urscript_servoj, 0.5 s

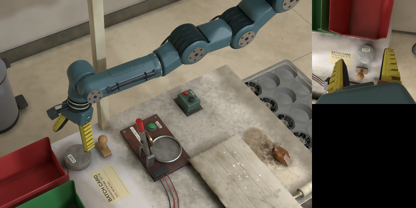R joints 29 49 28 10 8 -72 -29, 536 -330 124, 30 -1 -95, -3 -100 0, 92. Torso joints 306. Base. Camera 1078 268 1274, -54 -32 -78, -55 83 5
servoj([0.5070, 0.8559, 0.4947, 0.1813, 0.1448, -1.2623, -0.5047])
rq_move(0)
set_torso([0.306])
set_base([0.000, 0.000, 0.0000])

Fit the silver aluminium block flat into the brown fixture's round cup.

servoj([0.5069, 0.8495, 0.5057, 0.1837, 0.1442, -1.2692, -0.5034])
set_torso([0.266])
set_base([0.000, 0.000, 0.0002])
